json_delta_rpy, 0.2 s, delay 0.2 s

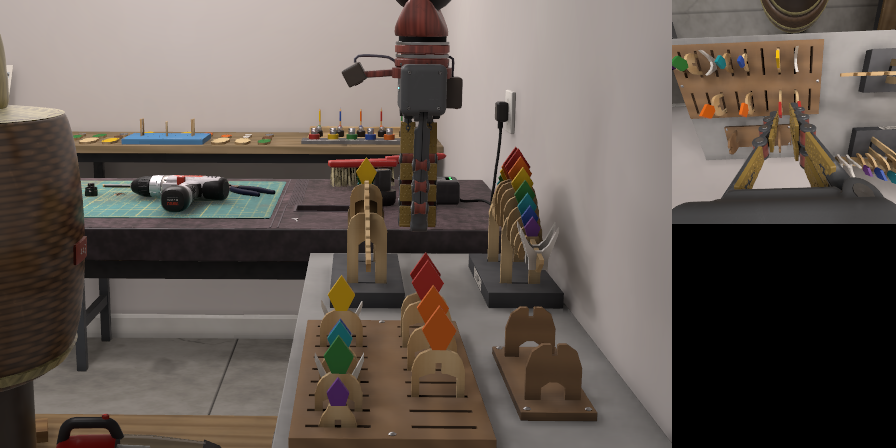R 645 -133 166, -1 1 -100, 3 100 1, 18. Camera 527 -1311 382, 2 98 -19, 100 -2 0

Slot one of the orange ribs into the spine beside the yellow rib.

{"arm": {"position": {"x": 3.5, "y": -34.8, "z": -13.2}}}
